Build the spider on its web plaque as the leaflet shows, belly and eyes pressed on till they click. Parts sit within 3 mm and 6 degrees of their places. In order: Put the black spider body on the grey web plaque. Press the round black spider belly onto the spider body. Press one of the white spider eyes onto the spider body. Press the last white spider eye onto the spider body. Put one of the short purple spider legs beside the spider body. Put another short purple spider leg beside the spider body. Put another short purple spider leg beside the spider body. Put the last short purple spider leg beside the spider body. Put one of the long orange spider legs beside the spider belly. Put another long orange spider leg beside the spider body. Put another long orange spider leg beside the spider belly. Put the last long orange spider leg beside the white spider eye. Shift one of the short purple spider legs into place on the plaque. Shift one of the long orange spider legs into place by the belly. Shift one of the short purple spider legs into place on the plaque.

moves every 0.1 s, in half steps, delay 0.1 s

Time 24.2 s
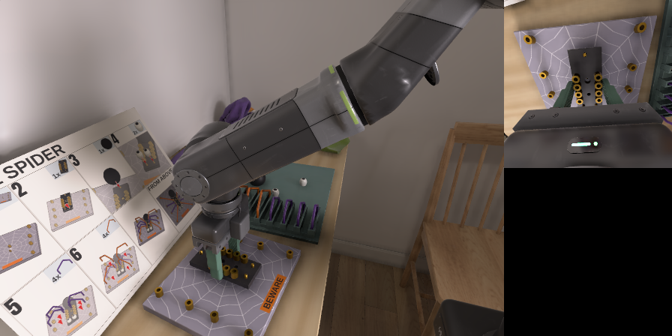C529 R486607344500600500544501590053e553491315

R500506500
R500508500
R503508501
R503510501500498500500
R502510499
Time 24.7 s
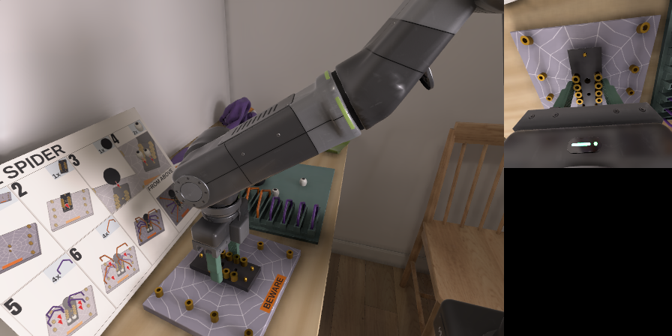C529 R486610344500600500543501590053e551492315

R502510499
R502506499
R502504499
hold
hold
R502498499
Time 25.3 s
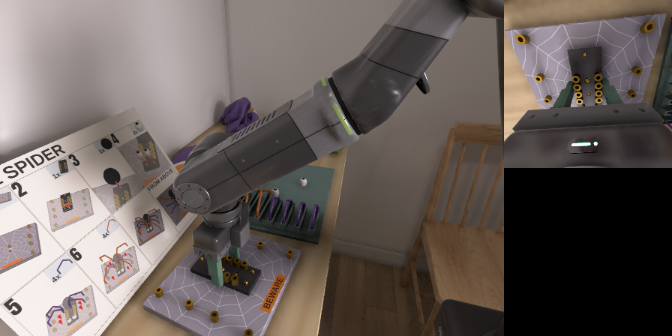C529 R486612344500600500543500590053e550492315

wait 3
R500498500500500500513
hold
hold
R503500501
hold
hold
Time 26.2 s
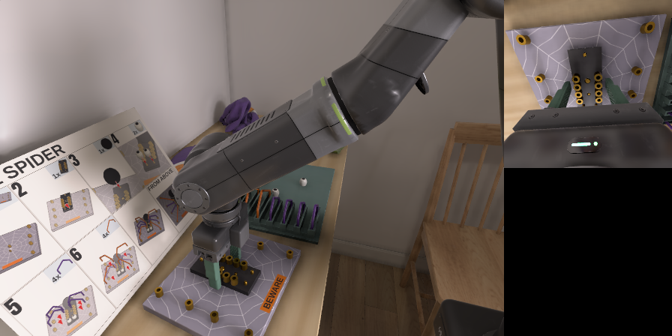C529 R486612344500600500543500590066e550492315

R502496499
R502490499
R502478499
R502460499
R503446501
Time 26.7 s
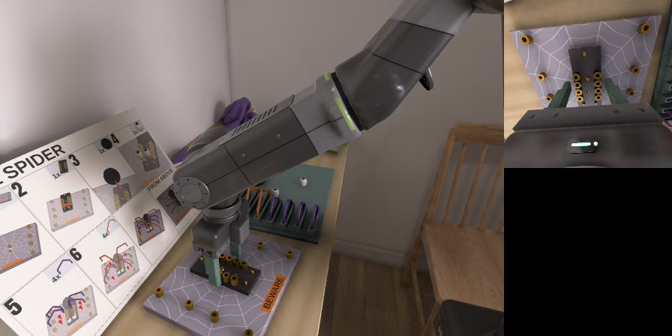C529 R486607344500600500543500590066e553491315

R502436503501500502500
R503434512503502505500
R503442533508506518500
R505458562514508531509
R509472596519512540500
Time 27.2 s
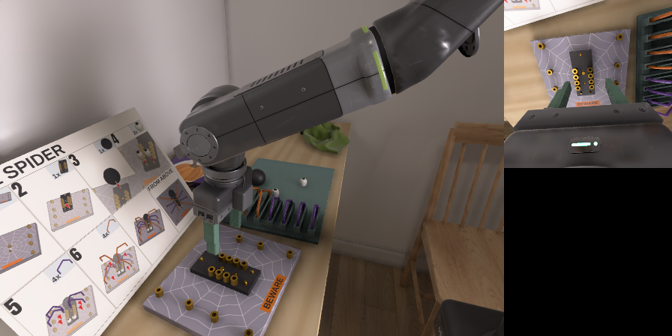C529 R486593349490599504545501589066e562486314

R514484621520516539500
R519492632517518529500
R523496637513520518500
R526500637509520508500
R528502636506520503500
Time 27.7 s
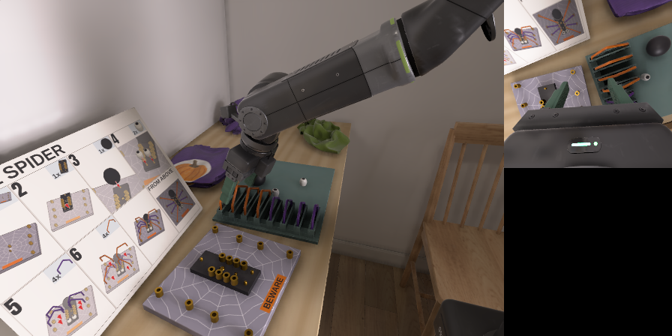C529 R491590383467592522559502581075e570483322

R528502636502520499500
R529502634501520497500
R528504629500520496500
R526510617500518496500
R521526592499514498500
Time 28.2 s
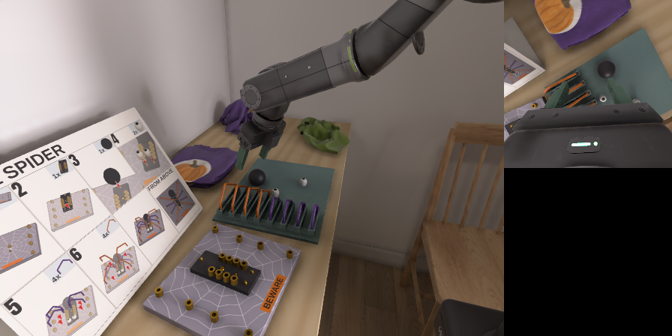C529 R499591422474592528573500568075e564492342

R515538563500510500500
R509542532
R502538508
R502526499
R502512496
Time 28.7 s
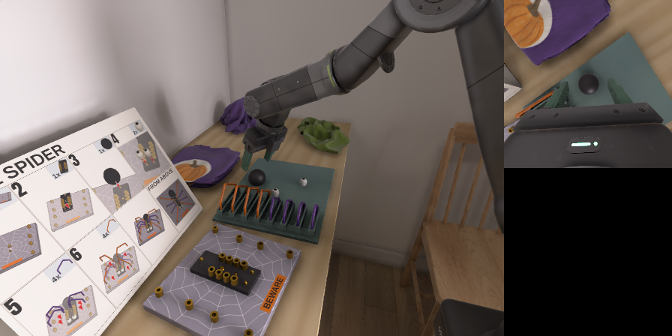C529 R500601431475592529576500565075e560497349

R501502497
hold
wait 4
R501496497
hold
hold
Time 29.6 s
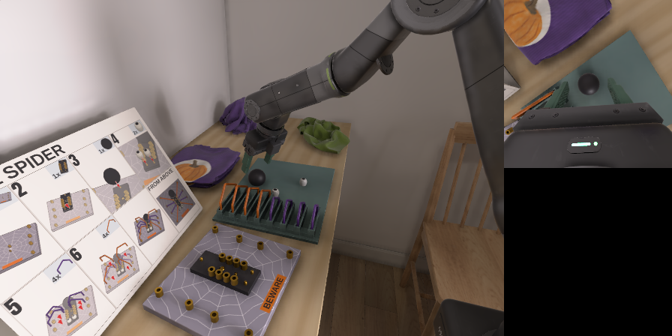C529 R500602431475592529576500565075e560498350

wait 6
R501506497
R501514497
R502526496499500498500
R502534496
R502538499
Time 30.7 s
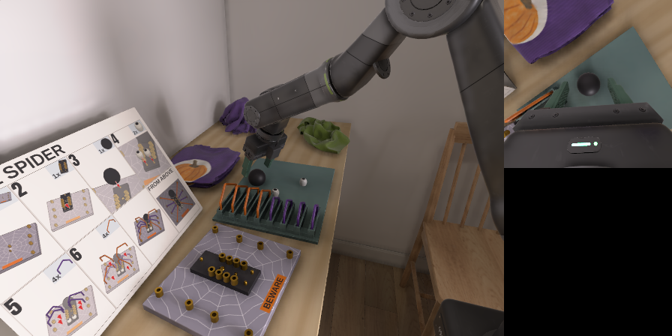C529 R501606430476593528576500565075e559499351

R502534499
R502522499
R501512497
R501504497
hold
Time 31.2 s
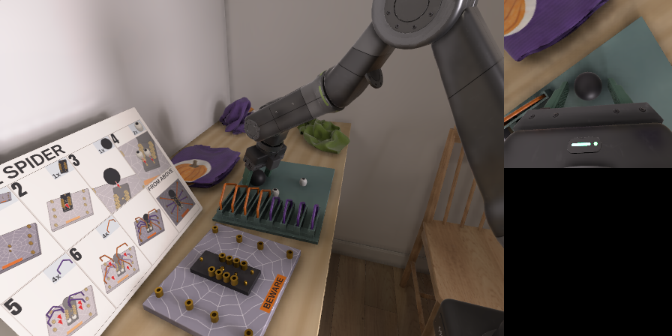C529 R501613430476593528576500565075e556502353

R502498499500500500462
hold
hold
hold
hold
hold
